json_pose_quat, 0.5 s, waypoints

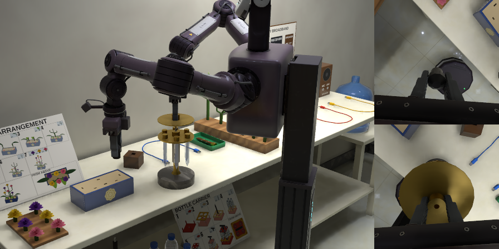R 402 -135 290, 0 0 -100, 34 -94 0, 31. L 421 342 329, 0 0 -100, 19 -98 0, 31. Base. Camera -281 1675 967, 31 -89 -35, -94 -33 0
{"right": {"position": [0.402, -0.135, 0.290], "rotation": [0.001, 0.985, 0.172, 0.000], "gripper": 0.031}, "left": {"position": [0.421, 0.342, 0.329], "rotation": [0.000, 0.995, 0.095, -0.002], "gripper": 0.031}, "base": [0.000, 0.000, 0.000]}

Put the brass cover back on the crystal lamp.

{"right": {"position": [0.404, -0.137, 0.286], "rotation": [0.000, 0.985, 0.172, 0.001], "gripper": 0.022}, "left": {"position": [0.420, 0.342, 0.329], "gripper": 0.021}}
